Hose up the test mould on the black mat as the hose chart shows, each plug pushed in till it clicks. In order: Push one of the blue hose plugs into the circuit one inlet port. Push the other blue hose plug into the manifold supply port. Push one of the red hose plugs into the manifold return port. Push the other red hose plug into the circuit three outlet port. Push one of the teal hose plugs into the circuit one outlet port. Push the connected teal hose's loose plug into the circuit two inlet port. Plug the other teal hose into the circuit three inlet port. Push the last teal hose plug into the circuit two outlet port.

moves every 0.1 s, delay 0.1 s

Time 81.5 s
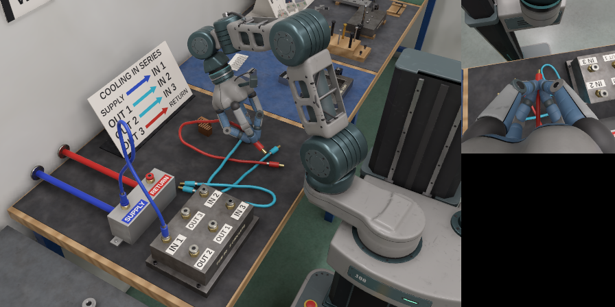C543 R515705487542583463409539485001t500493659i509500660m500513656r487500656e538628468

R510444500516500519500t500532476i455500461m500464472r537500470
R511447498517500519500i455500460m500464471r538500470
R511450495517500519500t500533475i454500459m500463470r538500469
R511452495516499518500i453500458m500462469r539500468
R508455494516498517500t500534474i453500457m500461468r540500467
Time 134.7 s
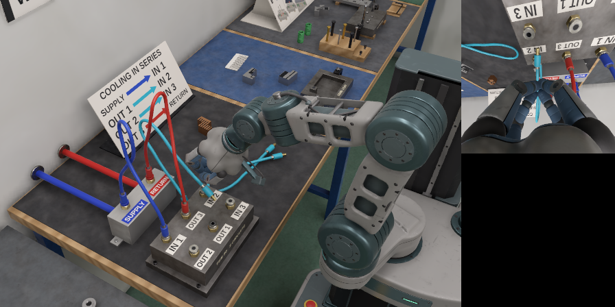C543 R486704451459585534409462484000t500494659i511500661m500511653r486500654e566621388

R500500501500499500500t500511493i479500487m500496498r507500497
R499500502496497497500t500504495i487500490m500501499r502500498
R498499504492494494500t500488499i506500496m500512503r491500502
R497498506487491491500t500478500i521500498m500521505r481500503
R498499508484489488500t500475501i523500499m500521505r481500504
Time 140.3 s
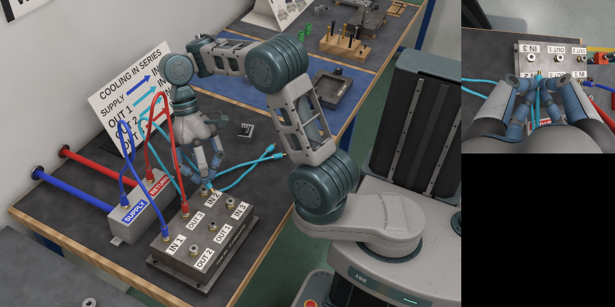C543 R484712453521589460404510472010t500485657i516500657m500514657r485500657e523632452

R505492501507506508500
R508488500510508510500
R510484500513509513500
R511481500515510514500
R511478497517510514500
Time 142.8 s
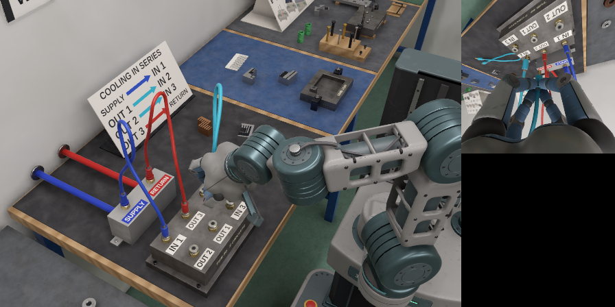C543 R491684421469578554412455516010t500485657i515500657m500514657r485500657e577621381

R497530502497513498500
R498529504497513498500
R498527506497512498500
R499524507497510499500
R499520507497509499500
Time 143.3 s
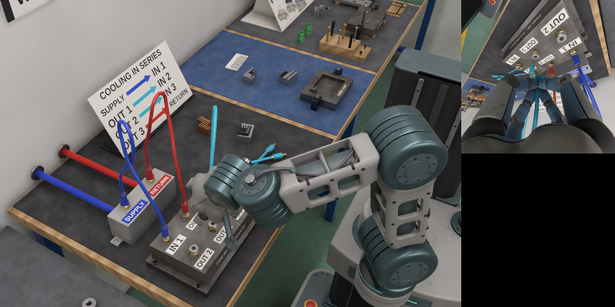C543 R490699422485581556417459538010t500485657i515500657m500514657r485500657e562622380

R500515505497506499500
R500510503498504500500
hold
hold
hold
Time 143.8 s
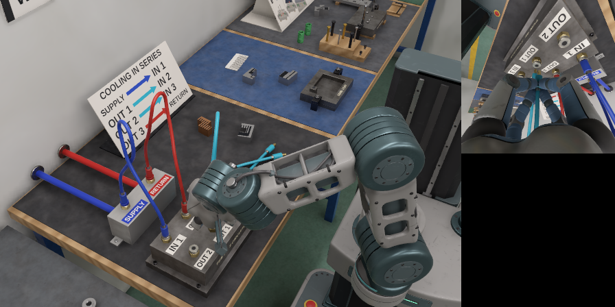C543 R490707424492584554422461548010t500485657i515500657m500514657r485500657e556624381

hold
hold
R502504502
R504508502
R503509500500500499500
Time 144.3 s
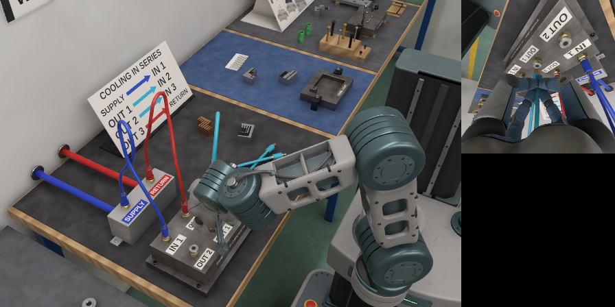C543 R491708425492584554421461548010t500485657i515500657m500514657r485500657e556624381

R501508498499500498500
R500505498499500498500
R500502499500500499500
R500501501
R499501502500500499500
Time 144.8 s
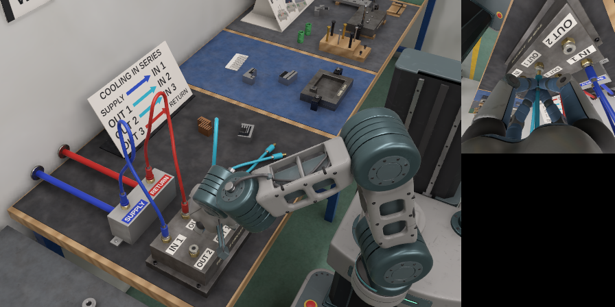C543 R491711424494584554421463548010t500485657i515500657m500514657r485500657e555624381

R499502504
R498502504500500499500
R499502502499500498500
R498502500499500497500
R498503500500500497500
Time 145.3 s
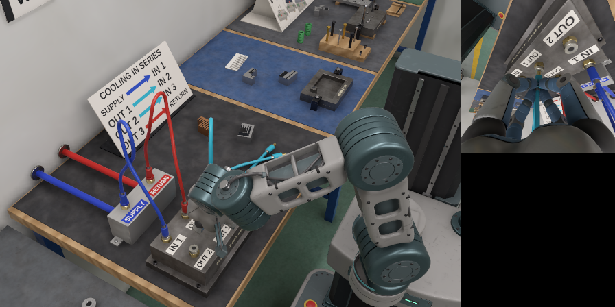C543 R491712426496585553420466549010t500485657i515500657m500514657r485500657e553624382

R499503500500500498500
R500503499
R500503499
R500503500
hold
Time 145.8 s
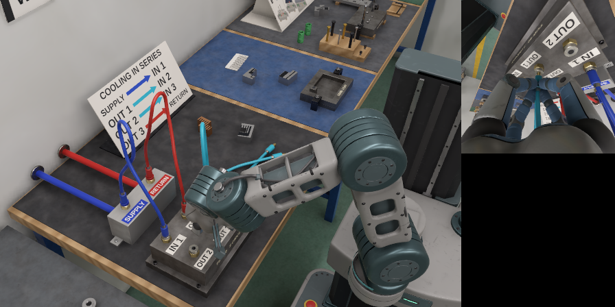C543 R490713425498585553419468549009t500485657i515500657m500513656r486500657e550625382

hold
hold
hold
hold
hold
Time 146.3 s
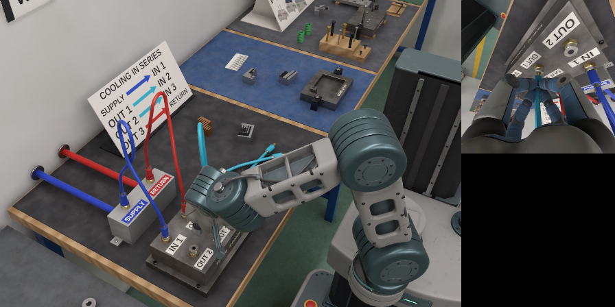C543 R490713425498585553419468549009t500485657i515500657m500513656r486500657e550625382

hold
R500508500
R500514500
R500516500
R501516499
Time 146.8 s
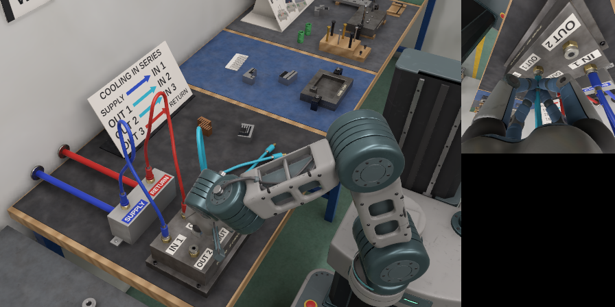C543 R490715425498585553419467549009t500486657i515500657m500514656r486500656e549625382

R500514500
hold
hold
hold
hold
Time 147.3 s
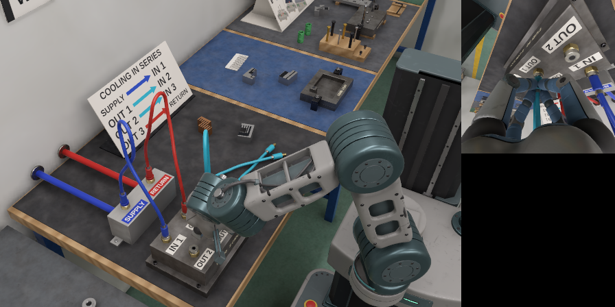C543 R490716425497584553420466549009t500486656i514500656m500514656r485500656e549626381

hold
hold
hold
hold
R500507500
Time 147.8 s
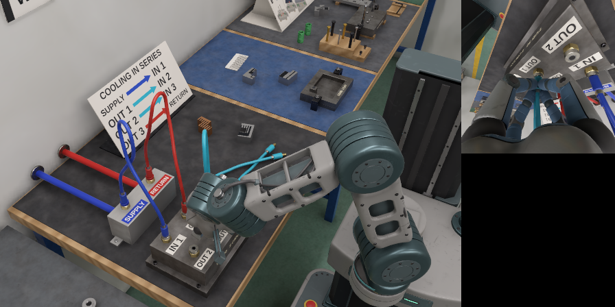C543 R490716425497584553420466549009t500486656i514500656m500514656r485500656e549626381

R500504500
R500500500
R500497500
hold
R500498500t500505498
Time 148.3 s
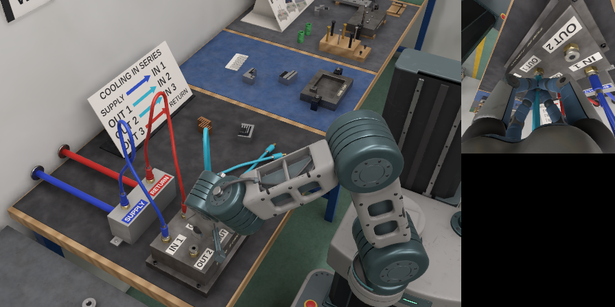C543 R490716425498585553419468549010t500485657i514500657m500514657r485500657e549626382

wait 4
Rt500504498i496500497m500495497r505500497
R500499500t500498499i502500499m500502499r498500499
Rt500491500i509500500m500509500r491500500
Rt500489501i511500502m500512501r489500501
Rt500490501i510500502
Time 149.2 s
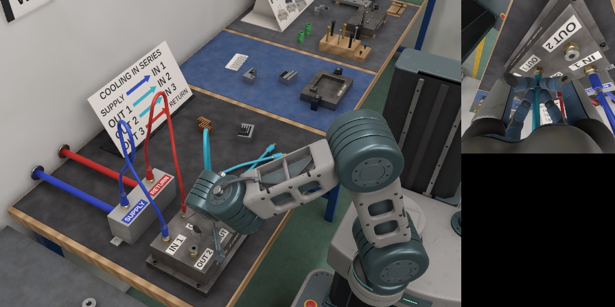C543 R490715425498585553419468549019t500480657i519500656m500518656r481500657e549625382

Rt500495501i506500501
Rt500499500m500502500r498500500
hold
hold
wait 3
R501497495
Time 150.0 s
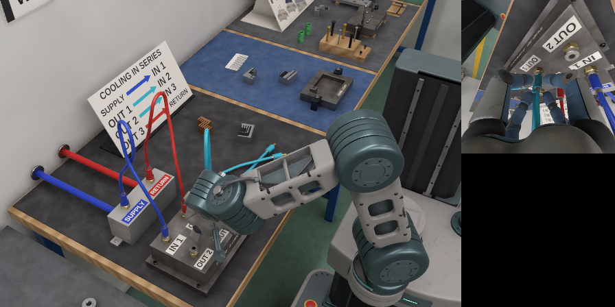C543 R490715425498585553419468549033t500474658i527500658m500526657r474500658e549625382

R501490485
R503485478499499500500
R506484477499498499500
R514486481497494498500
R525490485493486497500
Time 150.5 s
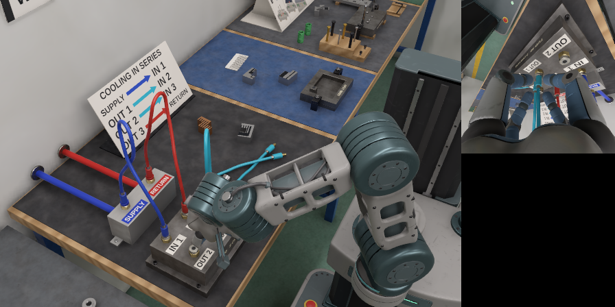C543 R492709416497586551417469547033t500474658i527500658m500526657r474500658e553624379

R534493491489478496500
R540496499486472496500
R537500507486468496500
R528503517487465498500
R516504525488464500500
